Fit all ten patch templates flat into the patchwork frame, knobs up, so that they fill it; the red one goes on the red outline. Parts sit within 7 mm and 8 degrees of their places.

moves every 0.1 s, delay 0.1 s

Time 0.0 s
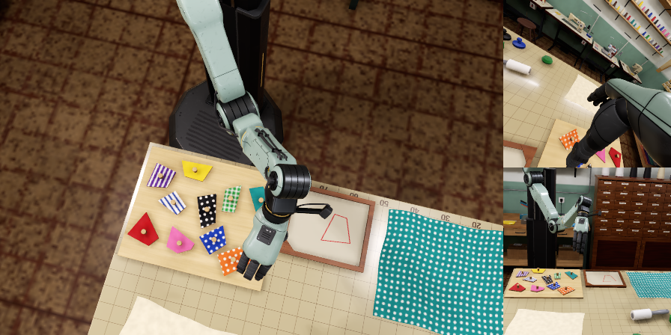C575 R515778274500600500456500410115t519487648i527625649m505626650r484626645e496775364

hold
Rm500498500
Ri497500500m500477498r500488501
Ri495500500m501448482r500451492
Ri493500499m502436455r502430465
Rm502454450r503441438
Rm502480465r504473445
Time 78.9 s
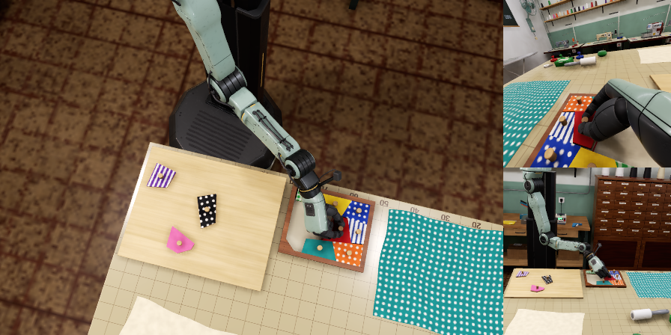C575 R574846297568571481472501404000t520542649i522569651m508552584r487549574e486812404

hold
Rt500499500i500501500
R500499500t500499500i500501500
R500497500t500497500i499503500
R500494500t500494499i499506499m500500502r500500502
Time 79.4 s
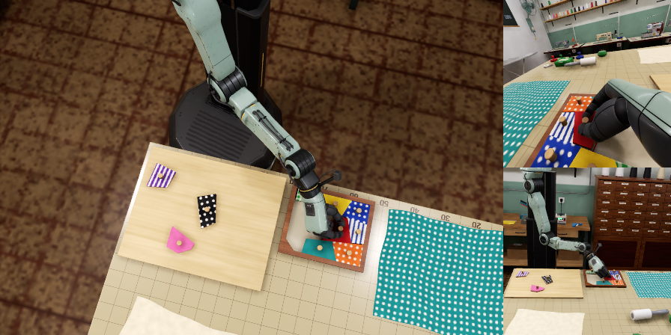C575 R574846297568571481472501404003t519539650i522571651m508552584r487549574e486812404

R500489500t500493499i499509499m500500503r500499503
R499484500t500493500i499509500r500499504
R495482501t500495500m500500503
R488483501r500500502
R478487503m500500502
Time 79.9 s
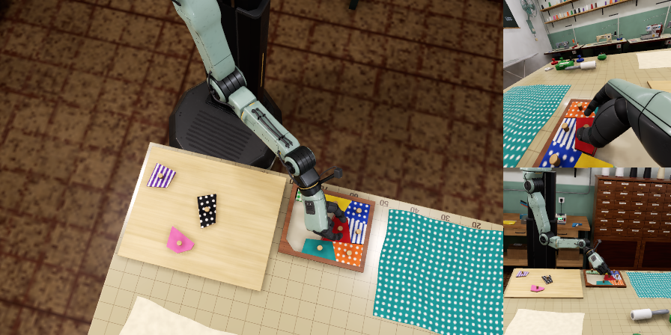C575 R572838297568571481472501404017t519531649i520581650m508552588r487548578e486812404

R469491504500499499500r500500501
R460496505m500500501
R455499506
R453500506
R452500506
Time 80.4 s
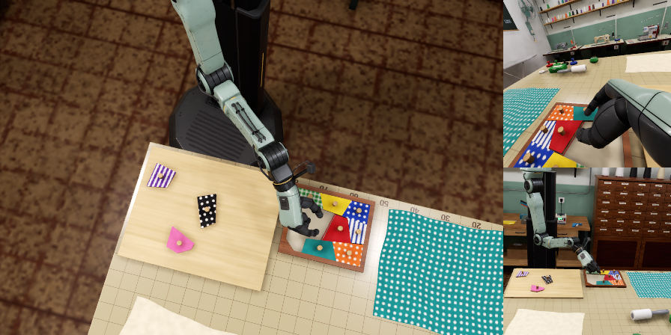C575 R551835300569570481473501404018t519530649i520582650m508552589r487548580e476815412

R453501506500499501500
R453501506
R452501506
R452501506
R453500506
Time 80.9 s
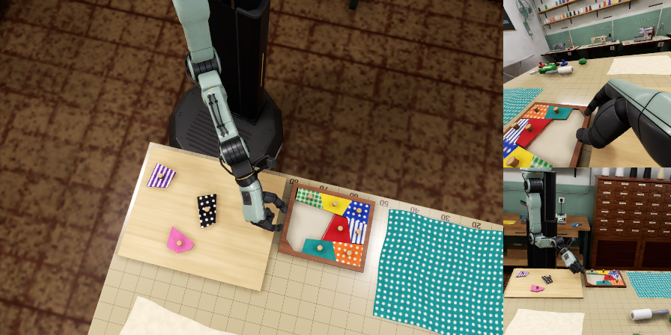C575 R524835304568571482474500404018t519530649i520582650m508552589r487548580e467817423

R453500506
R452501506500499500500
R452501506
R453501506
R453501506
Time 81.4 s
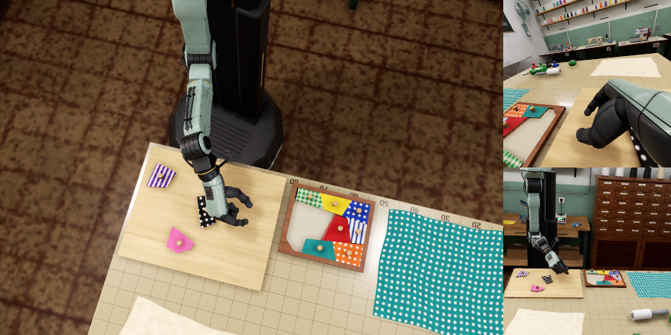C575 R498835307569570482475500403018t519530649i520582650m508552589r487548580e465817431

R452501506
R453501505
R459500504501499501500
R465501503
R475507502
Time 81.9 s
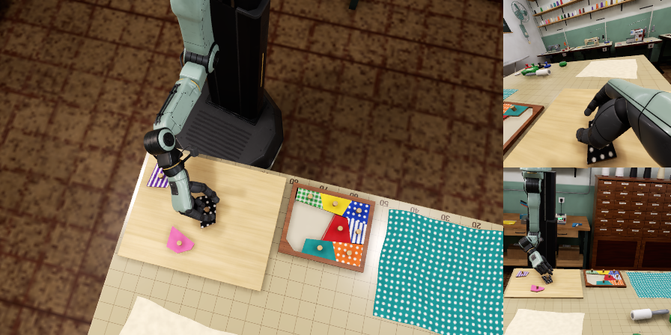C575 R473835311569570483475500403018t519530649i520582650m508552589r487548580e465817431

R485513502
R493509501
R498503500
hold
hold
R504508500499500501500t500502500i500497500
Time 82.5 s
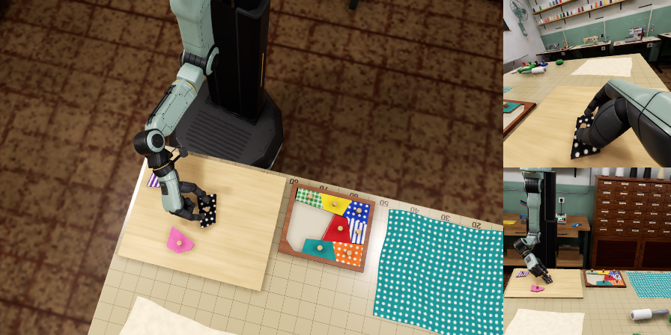C575 R467839312569571483475501403018t519530649i520582650m508552589r487548580e464817430

R507515500t500506500i500493500
R505514500500501501500
R502510500t500505500i501493500
R500505500t500504500i501493500
Rt500504500i501493500
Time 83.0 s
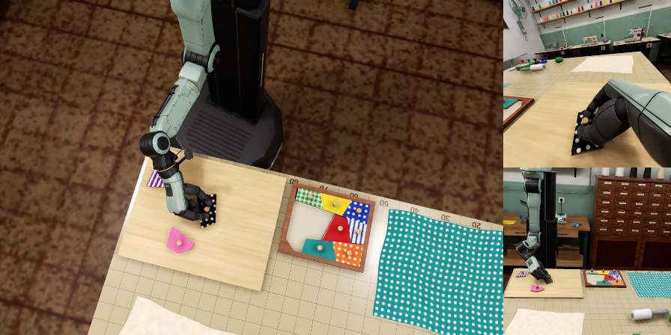C575 R469845312567572482475500403008t519536649i521574651m508552589r487548580e465817432

Rt500505500i501493500
R500500500t500505500i501493500
Rt500502499i500496498
Rt501503499i501496498m500500498r500500498
Rm500500496r500500497
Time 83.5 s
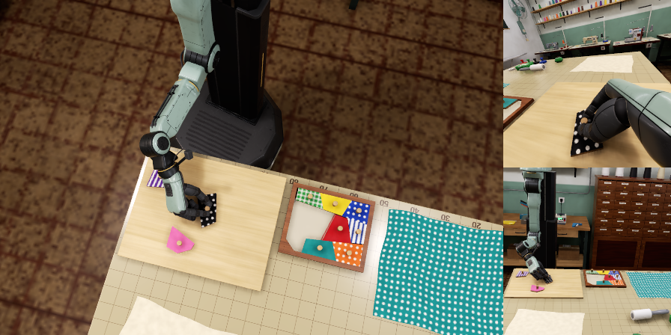C575 R469845312567572482475500403002t519539649i522567651m508552589r487548580e465817432

Rr500500496
R500499500t500503499i500497499m500500497
R500495500
R501489500
R505482499500501500500
